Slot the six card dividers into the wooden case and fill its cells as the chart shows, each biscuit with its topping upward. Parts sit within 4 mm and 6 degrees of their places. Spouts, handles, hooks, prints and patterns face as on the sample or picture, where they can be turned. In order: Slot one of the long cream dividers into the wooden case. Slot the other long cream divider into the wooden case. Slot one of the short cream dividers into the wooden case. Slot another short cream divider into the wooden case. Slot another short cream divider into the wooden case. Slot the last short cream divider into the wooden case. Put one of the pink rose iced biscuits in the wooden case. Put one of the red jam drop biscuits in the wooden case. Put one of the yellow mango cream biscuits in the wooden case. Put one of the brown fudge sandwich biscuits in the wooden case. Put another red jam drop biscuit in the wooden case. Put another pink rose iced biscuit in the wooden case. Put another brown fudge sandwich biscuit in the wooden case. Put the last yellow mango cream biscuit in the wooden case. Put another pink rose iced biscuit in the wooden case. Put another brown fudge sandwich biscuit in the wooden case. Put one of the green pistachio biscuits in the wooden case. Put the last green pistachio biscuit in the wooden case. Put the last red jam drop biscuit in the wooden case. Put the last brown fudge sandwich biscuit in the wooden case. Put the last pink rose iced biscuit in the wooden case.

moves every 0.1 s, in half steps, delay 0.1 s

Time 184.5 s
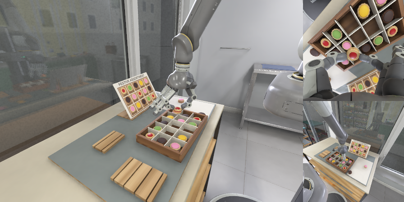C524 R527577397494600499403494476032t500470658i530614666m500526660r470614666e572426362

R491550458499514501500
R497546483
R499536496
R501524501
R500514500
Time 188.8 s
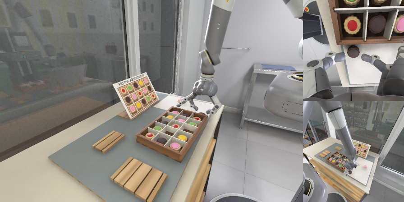C524 R565593423500600500423500564043t500466658i530624657m500532660r470625657e567434384

R500514500
R500508500
hold
hold
Rt500506500m500496500
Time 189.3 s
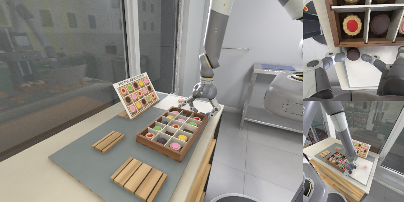C524 R565596423500600500423500564043t500466658i530624657m500532660r470625657e567435386

Rm500495500
Rm500495500
R500500500t500501499m500498499r500499501
Rt500502499i500496504m500496498r500496503
Rt500498500i500501500m500499500r500499500
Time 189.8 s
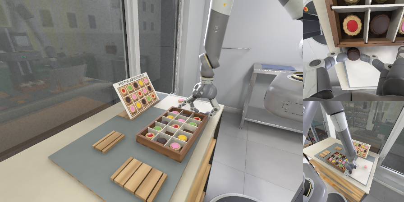C524 R565596423500600500423500564033t500471658i530624657m500527660r470624657e567435386

Rt500500499i500498502m500496499r500499501
Rt500503499i500496503m500493498r500494505
Rt500505498i500491507m500491497
Ri500491507m500492497r500492506
Ri500494505r500492506
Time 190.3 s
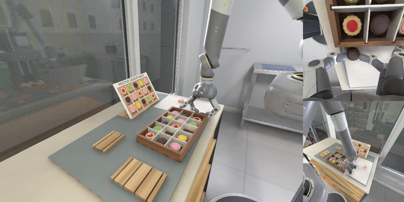C524 R565596423500600500423500564032t500470658i530614666m500525660r470617663e567435386

Rt500504499i500498502m500494498r500492505
Rr500492505
R500498500t500503499m500495499r500492505
R500490500i500502498m500496499r500492505
R500478500500502500500t500502499i500505496r500497502
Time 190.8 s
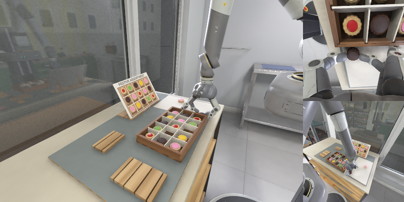C524 R565595423500600500423500564032t500470658i530608670m500525660r470606671e567434385

R497456497500508500500i500507495m500497498r500502499
R490438490500514500500i500509494m500498499r500506496
R473430473500522500500i500509493r500508495e530462423
R456434457500530500500i500507494r500507495e536462426
R438456443501534499500r500506496e520478428
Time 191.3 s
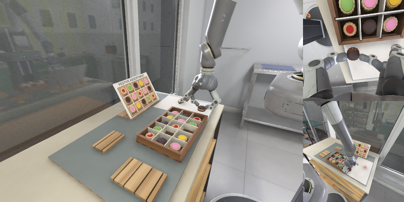C524 R561581419499600500433499574032t500470658i530614666m500525660r470609669e575425369

R428478433501534499500i500499500e496500424
R426494425500534500500e483512420
R430500417500536500500
R444500412500536500500
R459504407500534500500
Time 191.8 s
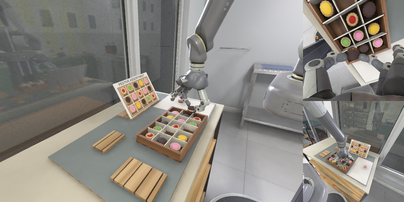C524 R542576399500600501461499592032t500470658i530614665m500525660r470614666e573427347

R476522421501530501500
R487544442500524503500
R494552469499514501500
R500546492
R501532499
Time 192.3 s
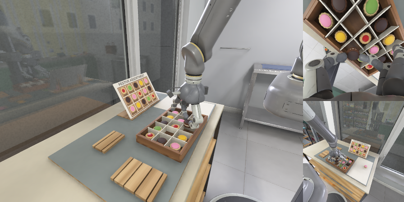C524 R537585383500600502482498598032t500470658i530614665m500525660r470614666e567434338

R501520501499500501500
R499512501
R500506500
R500502500
hold
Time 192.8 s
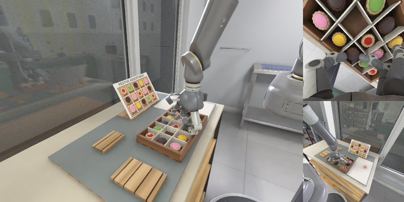C524 R537590383500600502482498598032t500470658i530614665m500525660r470614666e564435340

R501500501
hold
hold
hold
Rt500501500m500499499
R500498500t500501500m500499500
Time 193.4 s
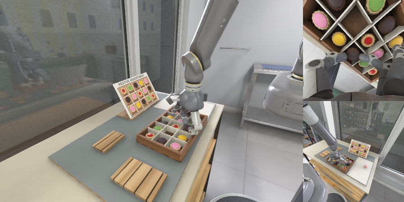C524 R537590383500600502482498598032t500470658i530614665m500525660r470614666e564435341

R500496500t500498500m500501500
R500494500t500497500m500503500
R501486501t500495500i500501500m500505500
R502476507i500505496m500506500r500506496
R502468530t500498500i500507494m500504500r500508494e514486503
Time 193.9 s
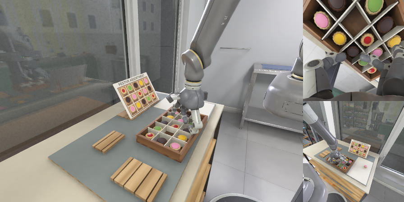C524 R537587384499600502482498598040t500467658i530616664m500530660r470615665e567433340

R506466556i500507494r500508494e509488520
R510474585i500506496r500505495e495494542
R511486603
R511494612i500502499r500502498
R511498609
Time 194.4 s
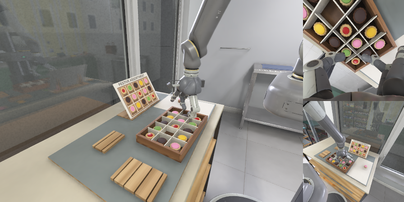C524 R540581407499600501482499598043t500466658i530624657m500532660r470623658e565432352

R513500610
R513500610500502500500
R513500610
R513502610500500500500i500501499e480530567
R513500607
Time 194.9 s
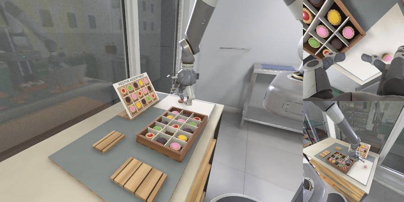C524 R543581437500600500483500598043t500466658i530624658m500532660r470624657e559439373

R511500609
R511504609
R513512607i500502498
R511522592500500500500
R509530573
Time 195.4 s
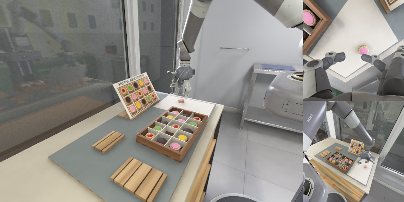C524 R547584466500600499482501598043t500466658i530623659m500532660r470624657e556449393

R505532544
R502526518
R500514506
hold
hold
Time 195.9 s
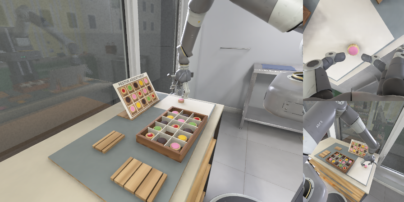C524 R548589473500600500482500598043t500466658i530623659m500532660r470624657e555455399

hold
R497508497e491508497
R496518499
R494522500
R497522503
R500518503
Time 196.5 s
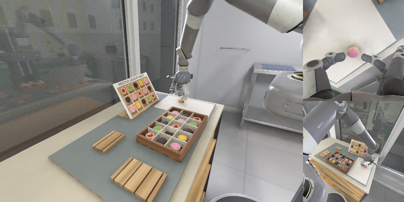C524 R547593472500600500482500598043t500466658i530623659m500532660r470624657e553458400

R500512500
R500506500
hold
hold
R500500500
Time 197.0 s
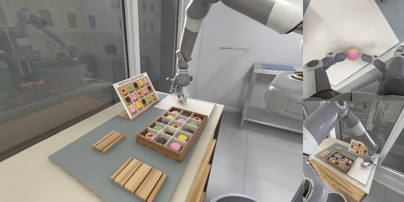C524 R547596473500600500482500598042t500466658i530623659m500532660r470624657e553459401

Rt500505500i500502498m500496500
Rt500506500m500495500
Rm500495500
Rt500501500i500502498m500498499
Rt500502499i500500499m500496498r500496504
Rt500498500i500503497m500499500r500501500
Rt500501499i500502498m500496499r500498501
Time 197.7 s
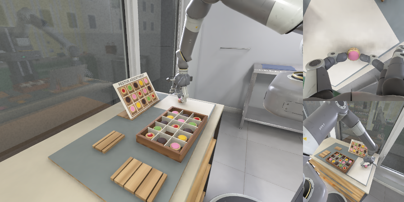C524 R547596473500600500482500598033t500471658i530620661m500527660r470623658e553459401

Rt500503498i500499500m500493497r500496503
Rt500505498i500495504m500491497r500492507
Ri500494505m500492497r500493505
Ri500495503r500494504
Ri500496502r500495503
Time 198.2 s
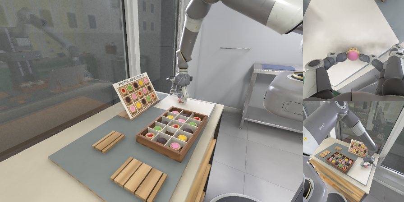C524 R547596473500600500482500598032t500470658i530612667m500526660r470613667e553459401

Rt500504499i500497502m500493498r500492505
R500498500t500503499i500493504m500494498r500492505
R500490500m500495499
R500478500i500498501m500496499r500498501
R499456496t500502499i500499500m500497499r500501499
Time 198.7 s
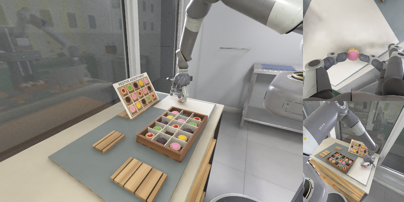C524 R547594473500600500482500598032t500470658i530604672m500526660r470603673e554457400

R497436489i500502498r500503498
R490426465i500504498r500505497
R484426442501500499500i500506497r500505497e512446428
R475444420503500500500i500505497m500498499r500505496e509452416
R469468406i500504497r500505497
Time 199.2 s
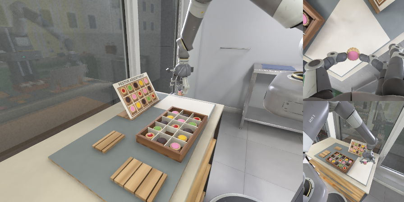C524 R544576463499600501483499598032t500470658i530609669m500526660r470608669e557444385

R468486401501500499500r500504497
R469496400i500503498r500503498
R466500397500500500500
R466502397500500500500
R468500399501500499500e508490424
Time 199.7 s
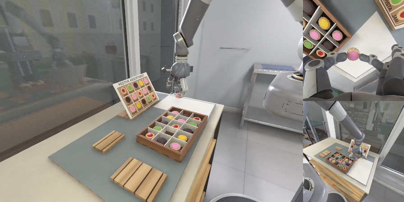C524 R534574436499600503483497598032t500470658i530613666m500526660r470613666e560436364

R470500399e509492422
R469500397501500501500e515492425
R468500399i500501499r500501499
R469500400
R468502399501500499500
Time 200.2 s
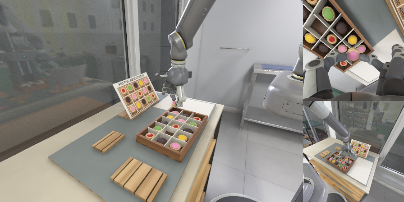C524 R526574408499600505483495598032t500470658i530614666m500526660r470613666e564434343

R469508400
R469518403501498501500
R472536417
R479550435500500500500e483536458
R490552465
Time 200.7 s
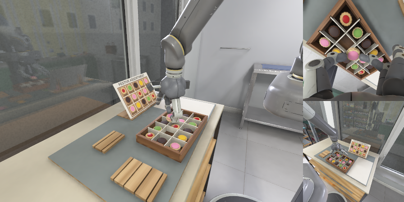C524 R517579382499600507483493598032t500470658i530614665m500526660r470614665e564440327

R496546487
R500532500
R500520503
R501510501
R500506500
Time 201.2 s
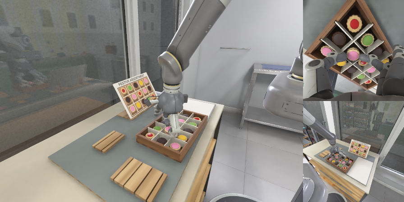C524 R516589379499600507483493598032t500470658i530614665m500526660r470614665e560445328

hold
hold
hold
Rt500501500
R501498501m500499500
R500496500t500499500m500501500
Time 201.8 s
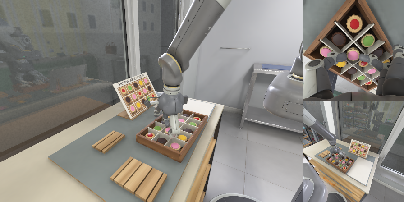C524 R516590379499600507483493598032t500470658i530614665m500526660r470614665e560445328

R500494500t500498500m500503500
R500488500t500496500m500504500
R499478501t500496500i500505497m500506500r500505497
R497460509i500507494m500504500r500508494
R495442517499500499500i500507494r500508494
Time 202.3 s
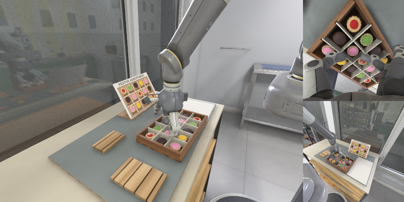C524 R516584380499600507483493598041t500466658i530618662m500531661r470618662e562442328

R489424526496500499500i500506495r500505495
R486414534r500503497
R488410538496500499500i500502498r500501499e527468518
R485410538496500499500r500503497
R484410540496500499500r500503497
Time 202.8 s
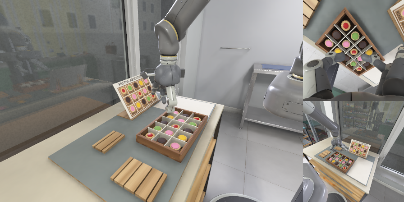C524 R513561389499600503483497598043t500466658i530624658m500532661r470621661e571432333

R484410543496500499500i500501499r500505496
R485418538
R488432533497500497500r500505496
R490454521r500504496
R493472513r500502498
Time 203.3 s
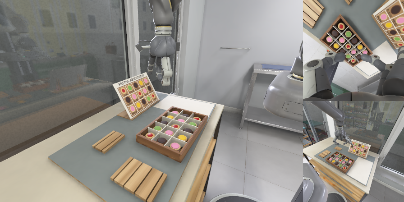C524 R509541398500600500483500599043t500466658i530625657m500532661r470624658e575427340

R497486506
hold
hold
hold
hold
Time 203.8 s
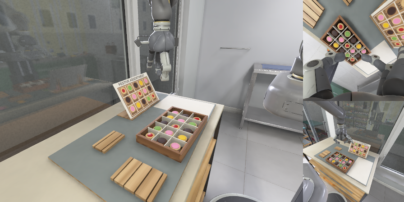C524 R509539399500600500483500599043t500466658i530625657m500532661r470625657e575426340

hold
hold
hold
hold
hold
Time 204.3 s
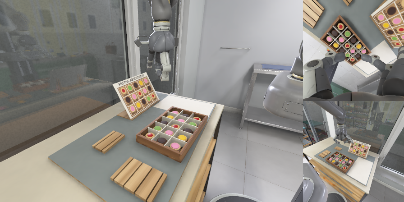C524 R509539399500600500483500598043t500466658i530625657m500532661r470625657e575426340

done
